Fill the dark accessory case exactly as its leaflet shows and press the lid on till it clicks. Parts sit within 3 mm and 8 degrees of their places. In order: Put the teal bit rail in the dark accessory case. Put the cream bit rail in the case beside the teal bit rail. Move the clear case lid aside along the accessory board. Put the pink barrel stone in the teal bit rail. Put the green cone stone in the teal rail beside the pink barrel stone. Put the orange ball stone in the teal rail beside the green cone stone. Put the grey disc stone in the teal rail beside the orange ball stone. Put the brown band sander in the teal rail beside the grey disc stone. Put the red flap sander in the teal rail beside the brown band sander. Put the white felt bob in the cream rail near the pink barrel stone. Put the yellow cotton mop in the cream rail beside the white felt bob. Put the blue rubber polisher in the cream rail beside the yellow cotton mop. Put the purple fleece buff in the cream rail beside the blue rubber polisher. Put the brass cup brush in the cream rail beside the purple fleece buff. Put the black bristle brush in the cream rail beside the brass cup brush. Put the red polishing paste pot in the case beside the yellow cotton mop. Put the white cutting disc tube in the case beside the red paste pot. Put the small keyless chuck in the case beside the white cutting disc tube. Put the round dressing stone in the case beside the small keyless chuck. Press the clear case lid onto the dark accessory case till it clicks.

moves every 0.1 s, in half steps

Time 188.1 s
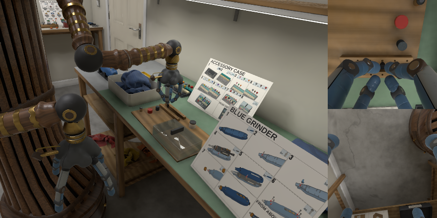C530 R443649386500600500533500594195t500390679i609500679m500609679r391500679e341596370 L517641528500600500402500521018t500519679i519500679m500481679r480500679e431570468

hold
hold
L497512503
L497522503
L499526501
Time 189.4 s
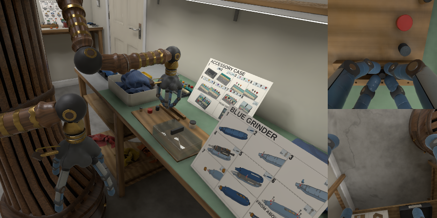C530 R443649386500600500533500594195t500390679i609500679m500609679r391500679e341596370 L517648528500600500402500521016t500518679i518500679m500482679r481500679e430573470

Lt500495500i494500500m500506500r506500500
Lt500499500i494500500m500501500r506500500
Lt500497498i496500497m500505497r504500497
Lt500494496i492500494m500509494r508500494
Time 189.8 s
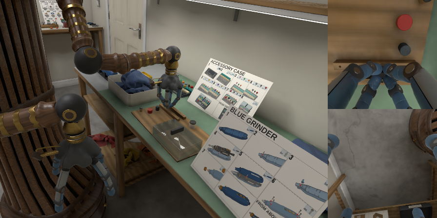C530 R443649386500600500533500594195t500390679i609500679m500609679r391500679e341596370 L517648528500600500402500521010t500515680i514500681m500485680r485500681e430573470

Lt500491495i487500492m500513492r512500492
hold
Li488500493
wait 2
L500480503
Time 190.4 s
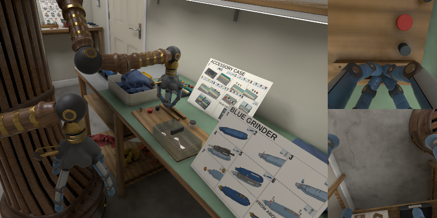C530 R443649386500600500533500594195t500390679i609500679m500609679r391500679e341596370 L517648528500600500402500521007t500513679i513500679m500486679r486500679e430573470

L500460506e513482491
L505446517
L513442532
L521446559499500501500
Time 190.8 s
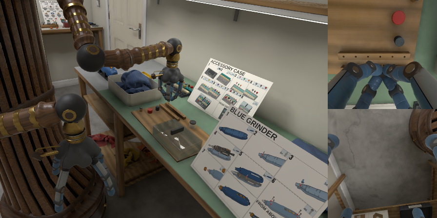C530 R443649385500600500533500594195t500390679i609500679m500609679r391500679e341596370 L518637531501600500402500521007t500513679i513500679m500486679r486500679e434569469

L530454581e573486536
L535462595e580486547
L535470598e576490555
L533478602e573492560
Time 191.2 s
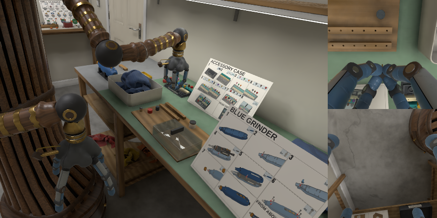C530 R443649386500600500533500594195t500390679i609500679m500609679r391500679e341596370 L526629550499600500402500521007t500513679i513500679m500486679r486500679e451567479

L534484604501498499500e572492565
L536492605e569494570
L537500604e565492576
L542510600500498497500
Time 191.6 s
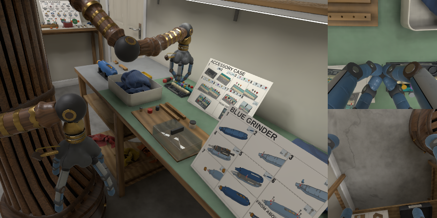C530 R443649386500600500533500594195t500390679i609500679m500609679r391500679e341596370 L534627573499600500402499520007t500513679i513500679m500486679r486500679e467565495

L546518593
L550528579501498499500
L552536564e539490570
L544542543
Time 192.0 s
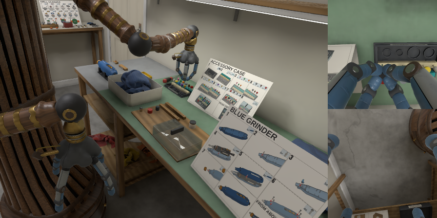C530 R443649386500600500533500594195t500390679i609500679m500609679r391500679e341596370 L545633591499600500402499519007t500513679i513500679m500486679r486500679e478563512

L534544526
L519540512
L508532503
L500518497500500497500
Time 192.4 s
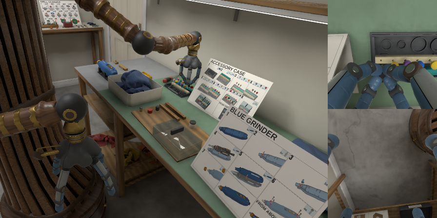C530 R443649386500600500533500594195t500390679i609500679m500609679r391500679e341596370 L550642595499600500402499519007t500513679i513500679m500486679r486500679e479564519

hold
hold
hold
hold
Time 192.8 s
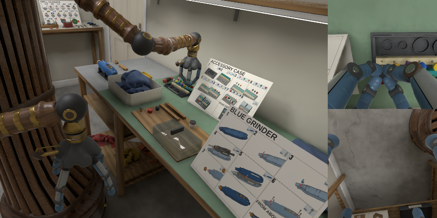C530 R443649386500600500533500594195t500390679i609500679m500609679r391500679e341596370 L550642594500600500402500519007t500513679i513500679m500486679r486500679e479565519

hold
L499500499
hold
L499498499
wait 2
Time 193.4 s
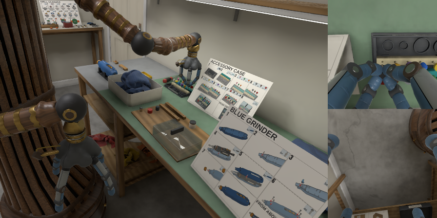C530 R443649386500600500533500594195t500390679i609500679m500609679r391500679e341596370 L550642594500600500402500519007t500513679i513500679m500486679r486500679e479565519

hold
L499500501
L497504500
L496508501
L497510500
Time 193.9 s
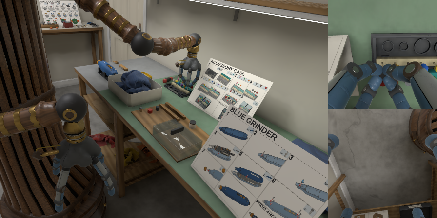C530 R443649386500600500533500594195t500390679i609500679m500609679r391500679e341596370 L550644594500600500402500519007t500513679i513500679m500486679r486500679e478565519

L499508501
L499508501
L499508501
L497508500
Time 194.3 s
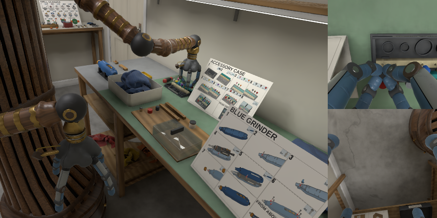C530 R443649386500600500533500594195t500390679i609500679m500609679r391500679e341596370 L550646594500600500402500519007t500513679i513500679m500486679r486500679e478566519

L497508500
L499508501
L499508501
L497508500i489499494m500511494r512499493
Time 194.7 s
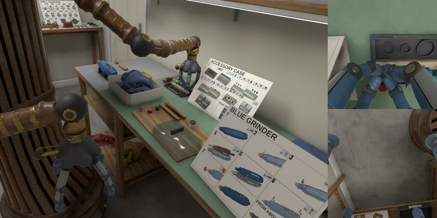C530 R443649386500600500533500594195t500390679i609500679m500609679r391500679e341596370 L550648594500600500402500519007t500513679i513500679m500486679r486500679e478567520

L497506500
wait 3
Lt500496498i494500497m500506497r506500497
Lt500501500i499500500m500501500r501500500
Li501500500m500499500r499500500
Lt500501500i502500500m500499500r498500500
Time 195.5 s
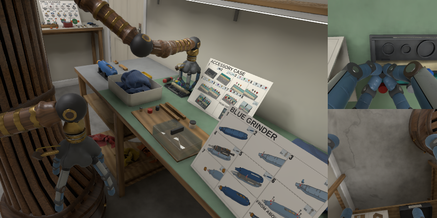C530 R443649386500600500533500594195t500390679i609500679m500609679r391500679e341596370 L550649594500600500402500519010t500514679i514500680m500485679r485500679e477567520

Lt500502499i502500499m500498499r498500499
Lt500503499i503500499m500497499r497500499
hold
Lt500502500r499500500
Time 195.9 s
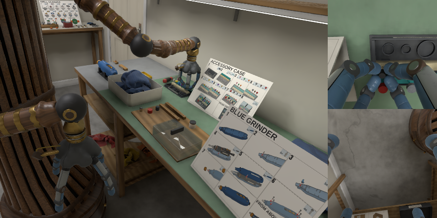C530 R443649386500600500533500594195t500390679i609500679m500609679r391500679e341596370 L550649594500600500402500519016t500518678i517500678m500482678r482500678e477567520

L499496501t500503501i504500501m500497501r497500501
L499490501t500503501e507490499
L497480500i503500500
L496466498m500499500
